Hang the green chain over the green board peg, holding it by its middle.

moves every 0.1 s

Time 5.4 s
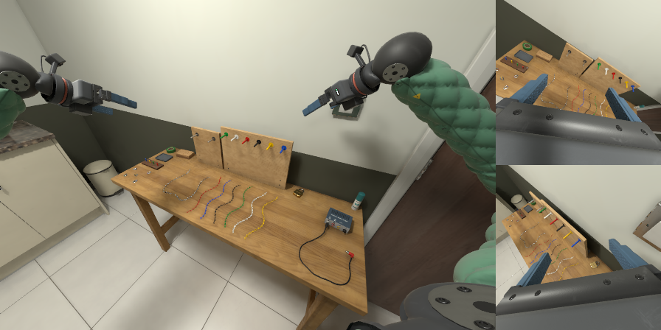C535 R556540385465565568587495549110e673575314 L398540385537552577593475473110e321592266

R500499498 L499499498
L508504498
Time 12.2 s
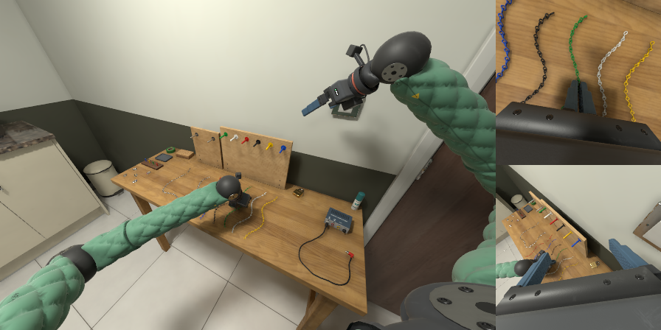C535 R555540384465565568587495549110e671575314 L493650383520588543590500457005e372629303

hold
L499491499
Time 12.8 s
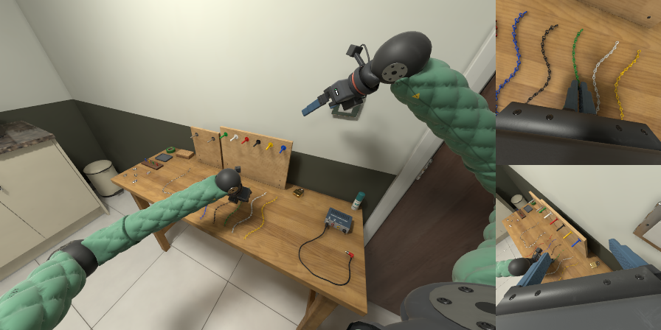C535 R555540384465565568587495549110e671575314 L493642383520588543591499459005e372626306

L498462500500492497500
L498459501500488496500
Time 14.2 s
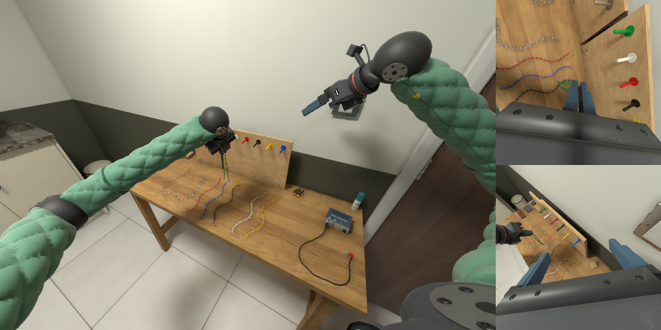C535 R555540384465565568587495549110e671575314 L472591403497583555575466556005e369593320

L469482535501475492500e497474506
L471485535501479493500
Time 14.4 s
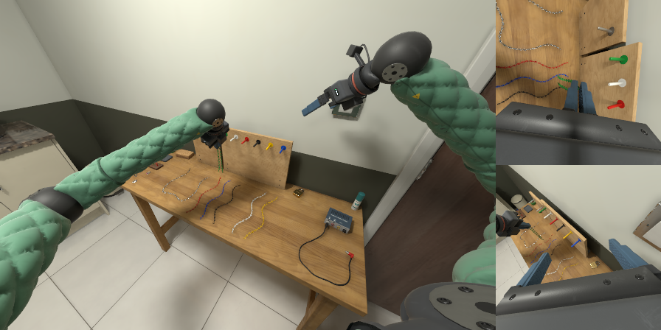C535 R555540384465565568587495549110e671575314 L464587412491584554558460571005e368587321

L476490533501483494500
L482493528501487495500
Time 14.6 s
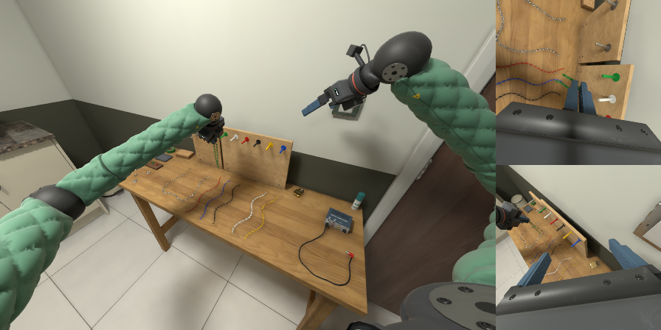C535 R555540384465565568587495549110e671575314 L460586419489584553549458577005e369586322

L486494524501490497500
L491496517
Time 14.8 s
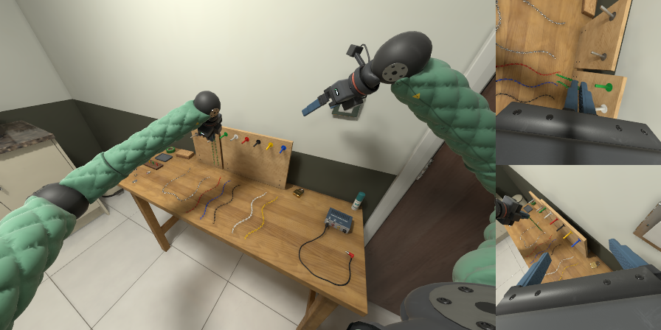C535 R555540384465565568587495549110e671575314 L457585424487584553543457579005e371585323

L496497511501498500500
L499498505
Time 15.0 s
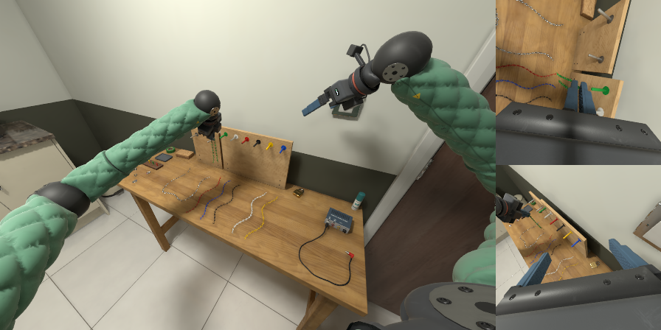C535 R555540384465565568587495549110e671575313 L457585426486584553542457580005e371585324

hold
hold
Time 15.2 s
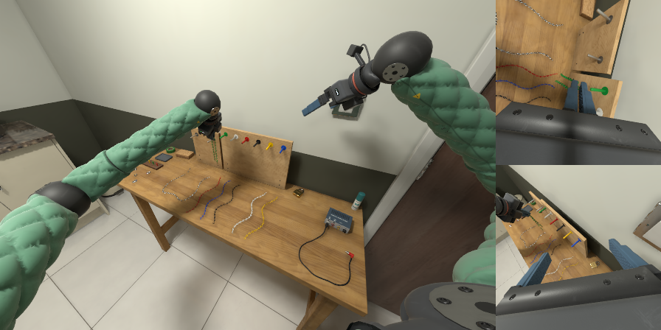C535 R555540384465565568587495549110e671575314 L457585426486584553542457580005e372584324

hold
hold
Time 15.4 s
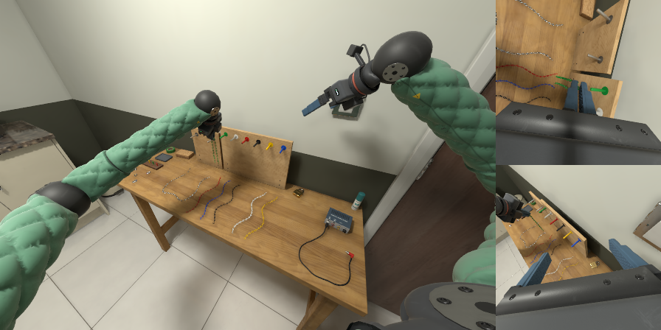C535 R555540384465565568587495549110e671575314 L457585426486584553542457580005e372584324

L499498498500500499500
hold
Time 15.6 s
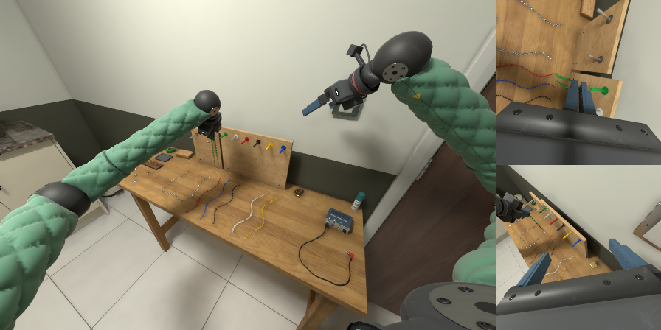C535 R555540384465565568587495549110e671575314 L457585426487584553542456580005e372585324

hold
L500499499
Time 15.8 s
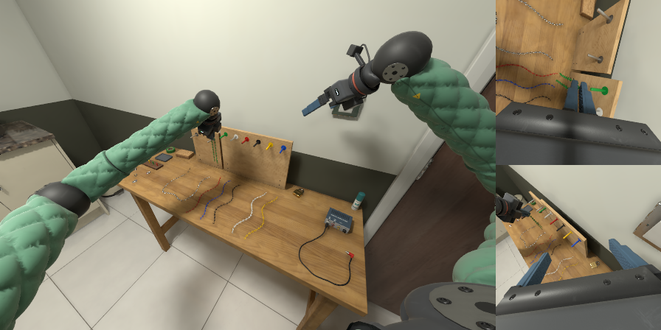C535 R555540384465565568587495549110e671575314 L457585426487584553542456580005e372585324

hold
hold
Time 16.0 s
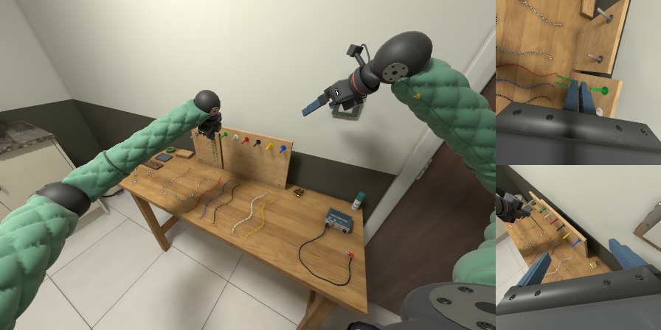C535 R555540384465565568587495549110e671575314 L457585426487584553542456580005e372585324

L501498502
L504498506
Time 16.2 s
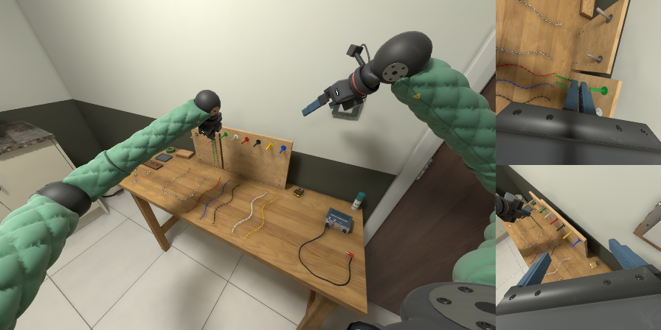C535 R555540384465565568587495549110e671575314 L457585427487584553542456580005e372585324

L506499509
L507499511
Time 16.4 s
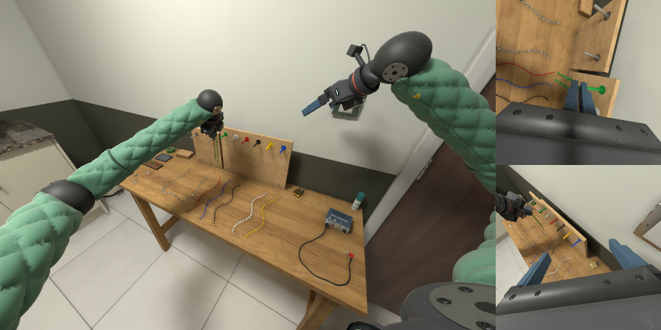C535 R555540384465565568587495549110e671575314 L459585430487584553542456580005e374584326

L509499515
L511498518
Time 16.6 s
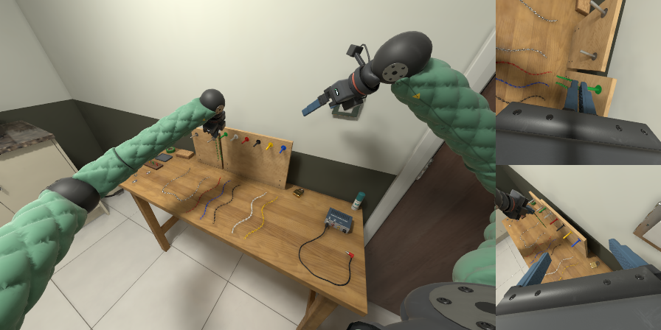C535 R555540384465565568587495549110e671575314 L461585433487584553542457580005e377583327

L512499520
L510499519
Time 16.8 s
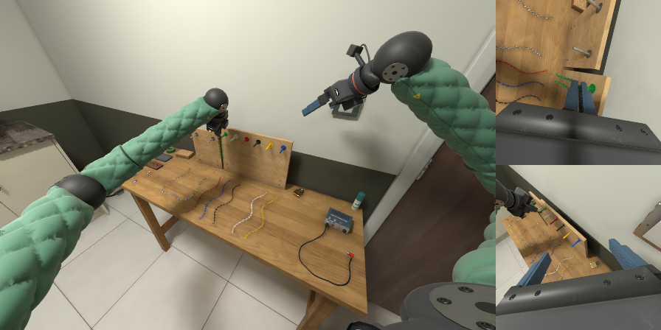C535 R555540384465565568587495549110e671575314 L463585438487584553542457580005e380582329

L508499515
L506499511
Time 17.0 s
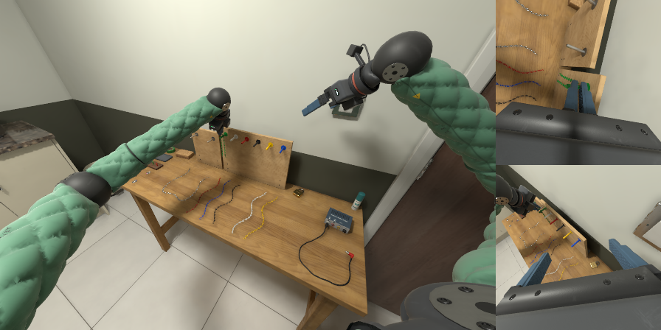C535 R555540384465565568587495549110e671575313 L465586441487584553542457580005e383581331

L505500507
L503501505
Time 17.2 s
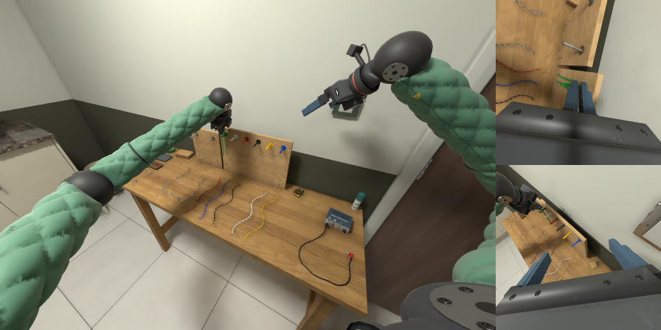C535 R555540384465565568587495549110e671575314 L466586443487584553542456580005e385581332

hold
L500500500
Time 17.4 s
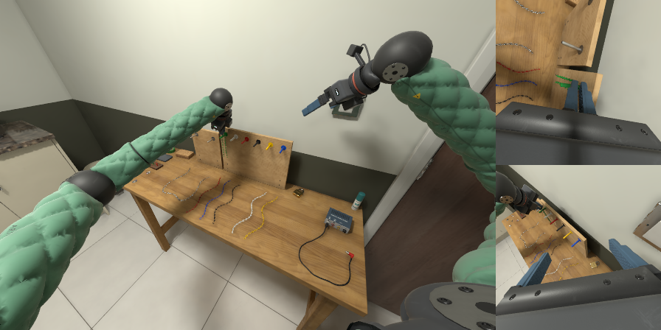C535 R555540384465565568587495549110e671575313 L466586443487584553542456580005e386581332

L499499499
hold
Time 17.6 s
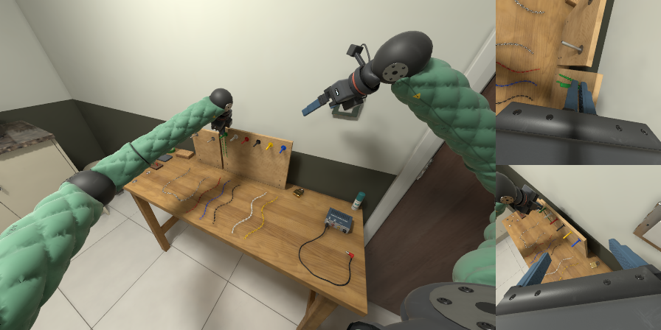C535 R555540384465565568587495549110e671575314 L466587443487584553542456580005e386581332

hold
hold
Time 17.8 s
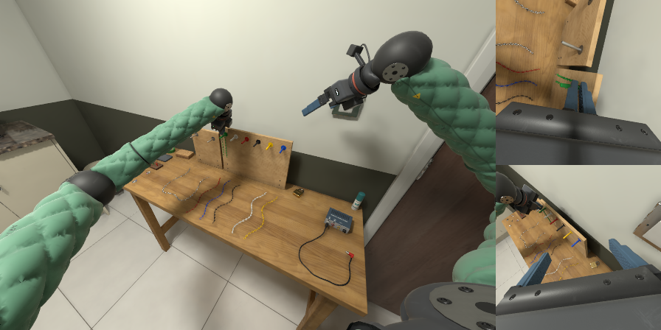C535 R555540384465565568587495549110e671575314 L466587444487584553542456580005e386581332

hold
L500498498500500500513
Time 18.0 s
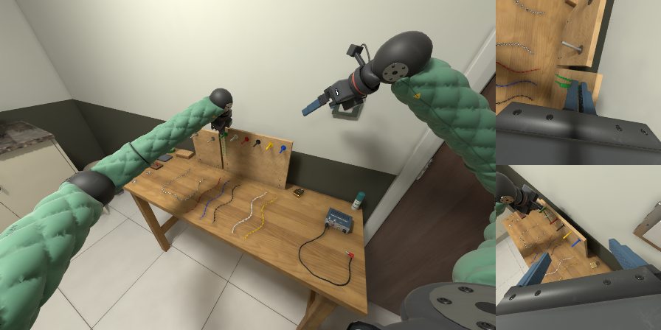C535 R555540384465565568587495549110e671575314 L466587444487584553542456580005e386581332

hold
hold
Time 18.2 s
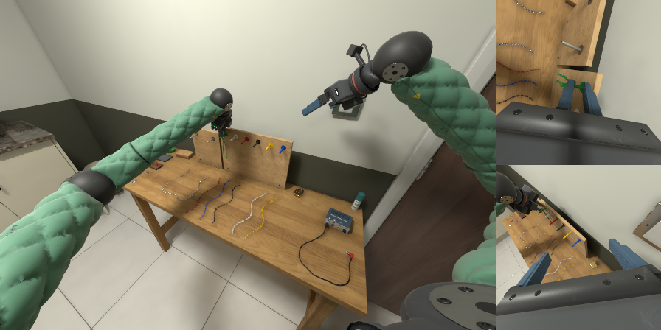C535 R555540384465565568587495549110e671575314 L466586443487584553542456580018e386581332

hold
L499497498
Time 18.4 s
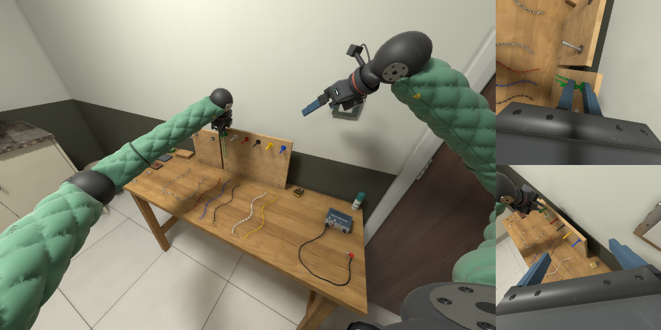C535 R555540384465565568587495549110e671575314 L466586443487584553542456580018e386581332

L499493495
L500487490500500500509
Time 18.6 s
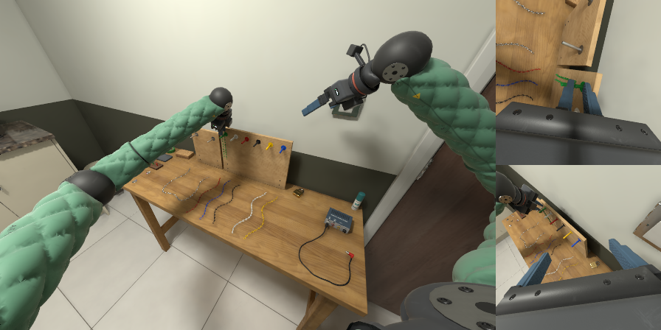C535 R555540384465565568587495549110e671575313 L466585442487584553542456580027e386581332

L500479483
L498473475500500500540
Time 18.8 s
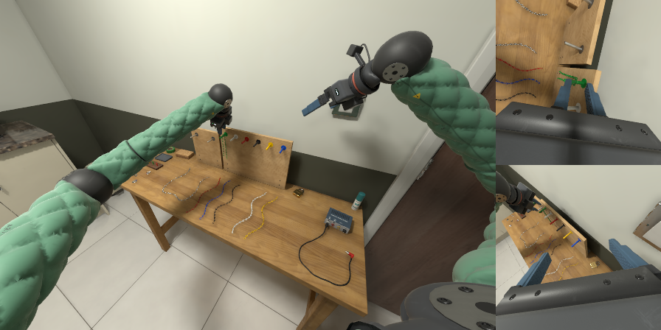C535 R555540384465565568587495549110e671575313 L467582440487584553542456580027e385580332

L492470466
L488470461500500500540e479487492
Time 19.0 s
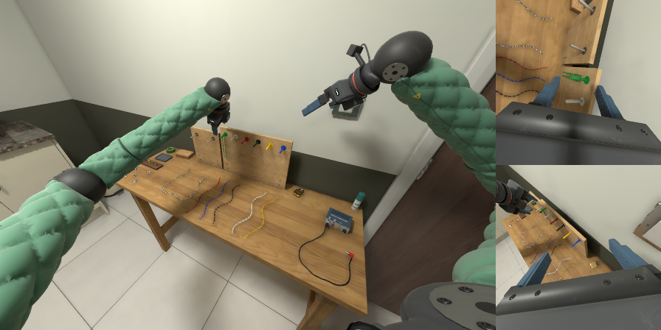C535 R555540384465565568587495549110e671575313 L465575431487584553542456579078e381578331

L485474461500500500530e474479490
L485480466500500500522e473474489
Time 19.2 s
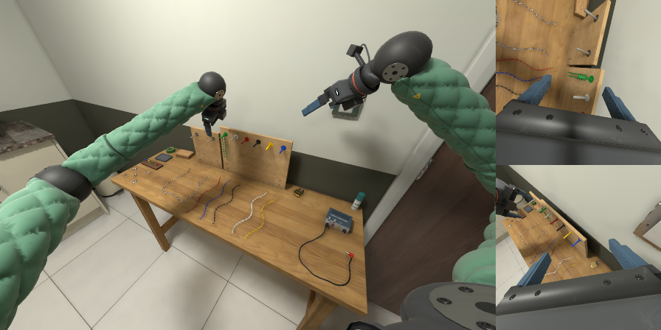C535 R555540384465565568587495549110e671575314 L462570424487584553542456579107e375574328

L487487473e480482491
L491492481e488491494
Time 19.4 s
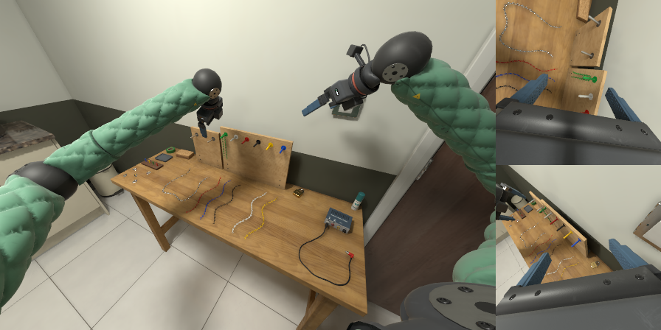C535 R555540384465565568587495549110e672575314 L460568419487583553542456579110e370569326

L495496490e498499499
Le502502501
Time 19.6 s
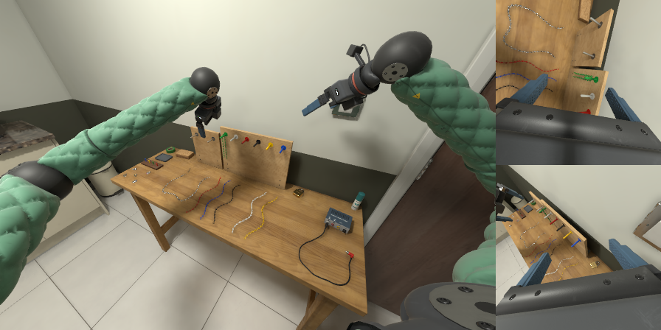C535 R555540384465565568587495549110e671575314 L459567418487584553542456579110e368568325

L500499499
hold
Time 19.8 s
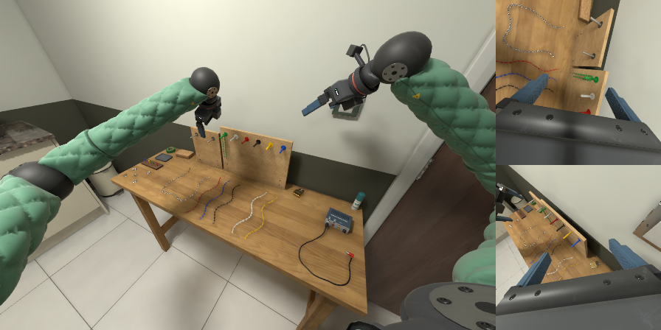C535 R555540384465565568587495549110e671575314 L459568418487584553542456579110e368569325

hold
hold
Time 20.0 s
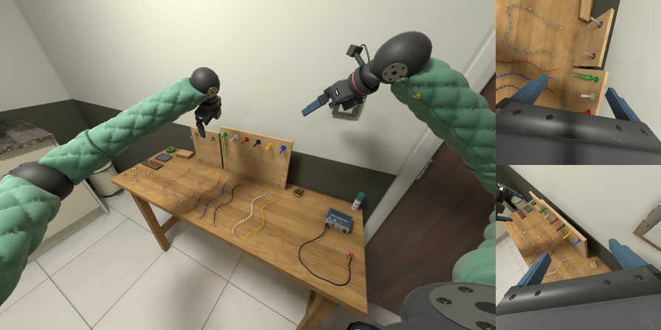C535 R555540384465565568587495549110e671575314 L459568418487584553542456579110e368569325

L499499498
hold
hold
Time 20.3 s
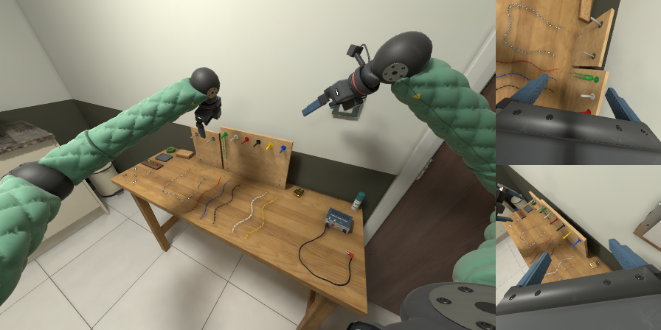C535 R555540384465565568587495549110e671575314 L459568418487584553542456579110e368569325

L499498499
hold
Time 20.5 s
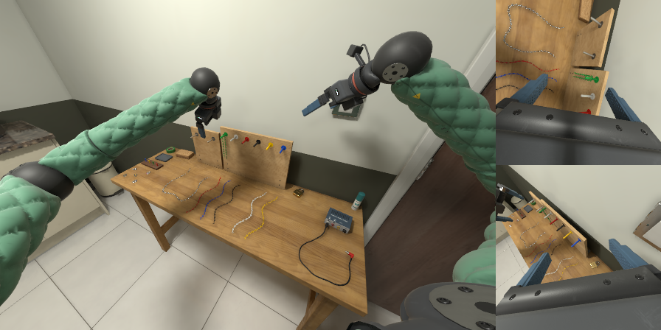C535 R555540384465565568587495549110e671575313 L459568418487584553542456579110e368569325

hold
hold
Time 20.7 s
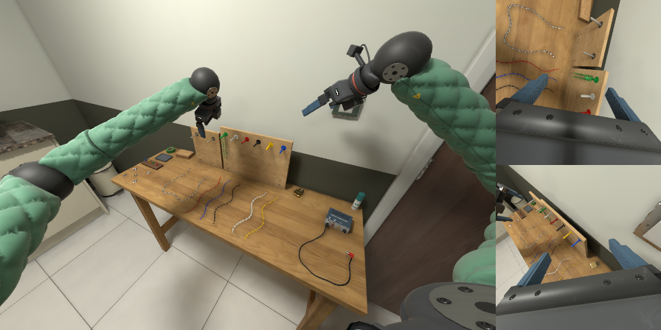C535 R555540384465565568587495549110e671575313 L459568418487584553542456579110e368569325

hold
hold
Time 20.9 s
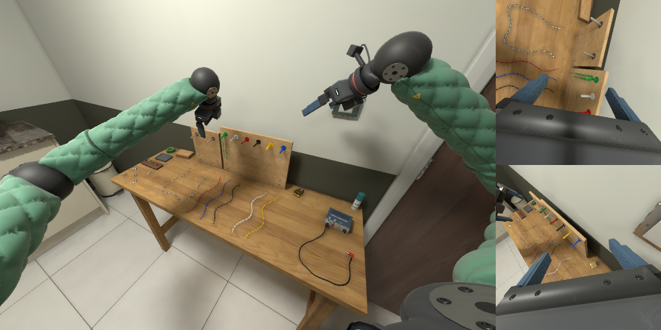C535 R555540384465565568587495549110e671575313 L459568418487584553542456579110e368569325

done
